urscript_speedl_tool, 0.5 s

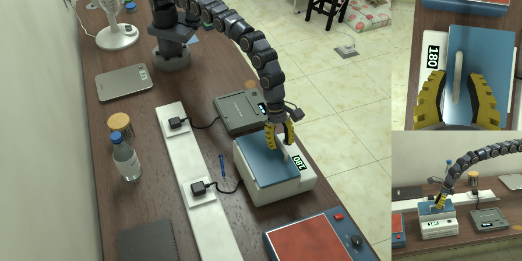R 175 698 532, 14 87 -47, -96 0 -30, 30. Camera 854, -6 76 64, 100 8 0

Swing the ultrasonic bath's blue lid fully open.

speedl(in_tool([-0.002, 0.002, 0.010, 0.00, 0.00, 0.00]), a=5)
rq_move(234)
